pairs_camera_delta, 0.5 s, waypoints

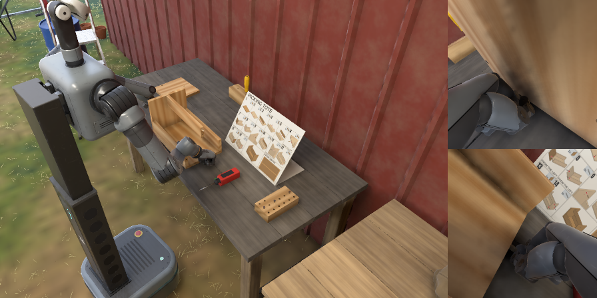R -84 90 1841, 5 79 61, 83 -38 42, 0, tips 36 63 103, 25 43 64, 6 40 65, -13 37 60. L -333 -144 2113, 5 89 46, -99 12 -12, 0, tips 36 -62 102, 25 -42 64, 6 -40 65, -13 -37 59. Base. Camera 2048, -1 -76 -66

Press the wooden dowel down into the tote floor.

R: position x=-8 y=-8 z=+9 rotation rx=+0.7 ry=-0.4 rz=-0.3 thumb thumb_x=+1 thumb_y=+2 thumb_z=-1 index index_x=+0 index_y=+1 index_z=+0 middle middle_x=+0 middle_y=+0 middle_z=+0 ring ring_x=+0 ring_y=+0 ring_z=+0 | L: position x=+9 y=+8 z=-10 rotation rx=-0.4 ry=+0.6 rz=+0.4 thumb thumb_x=+1 thumb_y=-3 thumb_z=+0 index index_x=+0 index_y=+0 index_z=+1 middle middle_x=+0 middle_y=+0 middle_z=+0 ring ring_x=+0 ring_y=+0 ring_z=+1 | base forward=+0 left=+0 turn_left=+0.0
